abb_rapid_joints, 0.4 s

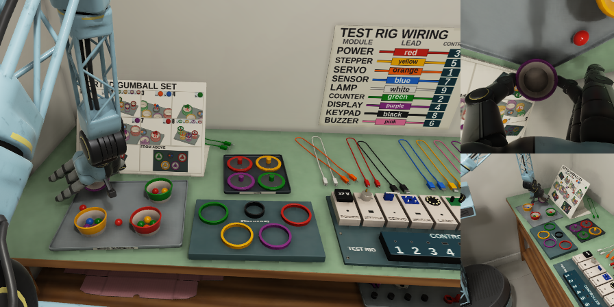R joints -2 51 10 118 -34 -28 -87, 736 222 63, 50 44 -75, -63 77 4, 69, tips 0 -48 176, 30 103 173, 0 44 178, -30 103 173. Torso joints 589. Camera -47 -240 679, 84 7 -54, 9 -100 1
MoveAbsJ [-2.2,51.2,9.7,117.9,-34.3,-28.2,-86.8], vmax, fine, tool0;
g_MoveTo 68.8;
Set_thumb [0.0,-48.4,175.9];
Set_index [30.3,103.0,173.4];
Set_middle [0.0,43.7,178.1];
Set_ring [-30.3,103.0,173.4];
Set_torso [589.4];

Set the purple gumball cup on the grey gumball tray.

MoveAbsJ [1.6,50.1,20.6,109.0,-39.6,4.9,-79.8], vmax, fine, tool0;
g_MoveTo 54.2;
Set_thumb [0.0,-38.0,174.8];
Set_index [30.3,108.7,169.6];
Set_middle [0.0,27.7,175.8];
Set_ring [-30.3,108.7,169.6];
